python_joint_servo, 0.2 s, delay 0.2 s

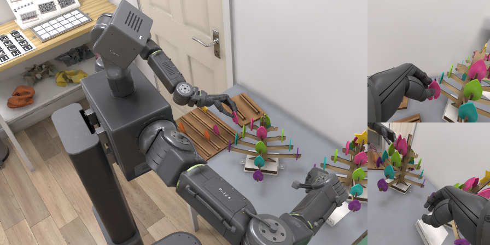R joints 47 81 -68 102 120 -39 -38, 448 -322 142, -10 27 -96, 78 62 10, 14, tips 10 28 104, 18 54 105, 4 54 105, -10 61 102, -23 63 92. L joints 77 56 -121 130 152 45 -21, 436 69 163, 21 -75 -62, -98 -12 -19, 0, tips 12 -35 104, 19 -48 106, 3 -46 105, -11 -61 102, -23 -63 92. Torso joints 844. Base. Camera -123 -820 1139, 27 68 -69, 87 -48 -13
right.servo_j([0.815, 1.421, -1.194, 1.776, 2.101, -0.675, -0.669])
right.gripper.move(0.014)
right.move_thumb(0.010, 0.028, 0.104)
right.move_index(0.018, 0.054, 0.105)
right.move_middle(0.004, 0.054, 0.105)
right.move_ring(-0.010, 0.061, 0.102)
right.move_little(-0.023, 0.063, 0.092)
left.servo_j([1.343, 0.980, -2.112, 2.270, 2.653, 0.780, -0.370])
left.gripper.move(0.000)
left.move_thumb(0.012, -0.035, 0.104)
left.move_index(0.019, -0.048, 0.106)
left.move_middle(0.003, -0.046, 0.105)
left.move_ring(-0.011, -0.061, 0.102)
left.move_little(-0.023, -0.063, 0.092)
torso.move(0.844)
base.move(0.000, 0.000, 0.000)

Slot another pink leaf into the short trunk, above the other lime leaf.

right.servo_j([0.813, 1.420, -1.196, 1.775, 2.103, -0.672, -0.673])
right.move_thumb(0.010, 0.027, 0.104)
right.move_middle(0.004, 0.055, 0.105)
left.servo_j([1.600, 0.838, -2.076, 2.092, 2.763, 0.351, -0.356])
left.move_thumb(0.014, -0.044, 0.100)
left.move_index(0.018, -0.043, 0.106)
left.move_middle(0.003, -0.041, 0.104)
left.move_ring(-0.010, -0.062, 0.102)
left.move_little(-0.023, -0.064, 0.092)
torso.move(0.845)
